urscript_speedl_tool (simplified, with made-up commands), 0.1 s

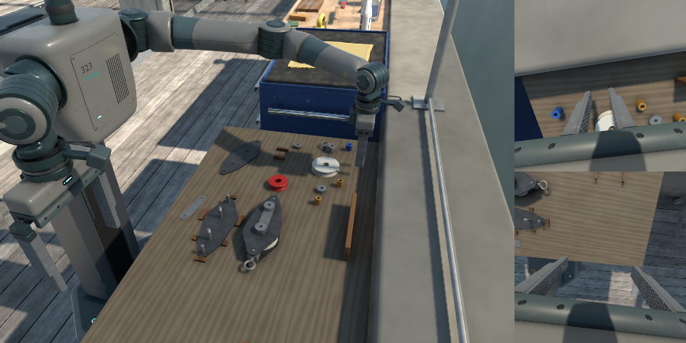R -301 476 433, 0 100 0, -32 0 -95, 128. L 281 692 965, 0 100 0, -27 0 -96, 34. Base. Camera 739, -3 60 80, 100 4 0

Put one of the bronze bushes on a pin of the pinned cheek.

right: speedl(in_tool([0.000, 0.000, 0.000, 0.00, 0.00, 0.00]), a=5)
right: rq_move(0)
left: speedl(in_tool([-0.002, 0.014, -0.123, 0.00, 0.00, 0.00]), a=5)
left: rq_move(187)
set_base([0.000, 0.000, 0.00])
